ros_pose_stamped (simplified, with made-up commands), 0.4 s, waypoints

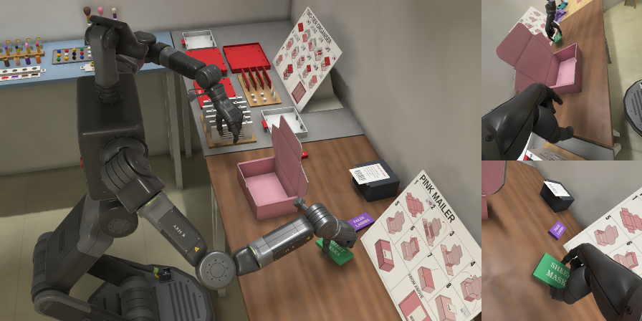R 584 -315 852, 0 0 -100, 92 40 0, 32, tips 15 14 124, 15 78 125, 6 43 65, -10 41 57, -21 39 52. L 376 202 914, 0 0 -100, -55 83 0, 34, tips 15 -13 125, 15 -80 125, 7 -44 74, -10 -41 66, -21 -39 59. Base. Camera 46 -1278 2088, 19 74 -65, 97 -24 1
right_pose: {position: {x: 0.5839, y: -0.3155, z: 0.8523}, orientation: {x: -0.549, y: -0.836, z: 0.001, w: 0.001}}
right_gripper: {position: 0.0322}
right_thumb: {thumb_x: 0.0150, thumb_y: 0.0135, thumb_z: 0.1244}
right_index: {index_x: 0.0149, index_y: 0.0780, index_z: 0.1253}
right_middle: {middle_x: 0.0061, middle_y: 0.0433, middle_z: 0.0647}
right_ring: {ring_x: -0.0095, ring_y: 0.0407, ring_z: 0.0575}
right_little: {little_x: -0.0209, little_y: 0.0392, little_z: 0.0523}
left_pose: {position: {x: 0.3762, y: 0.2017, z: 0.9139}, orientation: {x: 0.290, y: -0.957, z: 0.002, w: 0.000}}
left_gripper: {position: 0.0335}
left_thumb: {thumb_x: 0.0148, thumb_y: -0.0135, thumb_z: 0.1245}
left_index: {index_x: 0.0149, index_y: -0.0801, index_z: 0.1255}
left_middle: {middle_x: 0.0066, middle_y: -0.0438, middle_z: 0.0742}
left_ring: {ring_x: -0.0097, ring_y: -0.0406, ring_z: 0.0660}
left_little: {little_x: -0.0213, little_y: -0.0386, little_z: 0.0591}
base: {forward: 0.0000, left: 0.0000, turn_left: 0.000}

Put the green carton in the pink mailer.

right_pose: {position: {x: 0.5437, y: -0.2604, z: 0.9003}, orientation: {x: -0.578, y: -0.816, z: 0.001, w: 0.000}}
right_gripper: {position: 0.0175}
right_thumb: {thumb_x: 0.0159, thumb_y: 0.0256, thumb_z: 0.1233}
right_index: {index_x: 0.0160, index_y: 0.0661, index_z: 0.1236}
right_middle: {middle_x: 0.0061, middle_y: 0.0444, middle_z: 0.0630}
right_ring: {ring_x: -0.0105, ring_y: 0.0415, ring_z: 0.0568}
right_little: {little_x: -0.0210, little_y: 0.0402, little_z: 0.0515}
left_pose: {position: {x: 0.3760, y: 0.2026, z: 0.9140}, orientation: {x: 0.290, y: -0.957, z: 0.002, w: 0.000}}
left_gripper: {position: 0.0339}
left_thumb: {thumb_x: 0.0151, thumb_y: -0.0129, thumb_z: 0.1245}
left_index: {index_x: 0.0148, index_y: -0.0800, index_z: 0.1255}
left_middle: {middle_x: 0.0066, middle_y: -0.0439, middle_z: 0.0743}
left_ring: {ring_x: -0.0097, ring_y: -0.0407, ring_z: 0.0654}
left_little: {little_x: -0.0211, little_y: -0.0386, little_z: 0.0592}
base: {forward: -0.0001, left: -0.0002, turn_left: 0.000}
